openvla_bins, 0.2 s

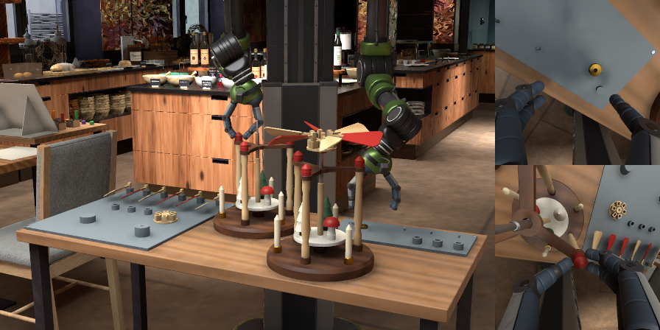R -20 -87 1859, -15 96 22, -98 -18 12, 19, tips 0 -16 143, 12 20 146, -12 20 146. L 342 105 1807, -1 98 21, -100 0 -3, 97, tips 0 57 145, 12 -56 146, -12 -56 147. Base. Camera 539, -1 -98 -21

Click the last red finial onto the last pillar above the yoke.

123 118 122 129 131 129 47 128 125 128 128 129 128 128 129 128 116 140 117 128 128 128 154 128 122 127 128 134 127 128 134 128 128 128 128
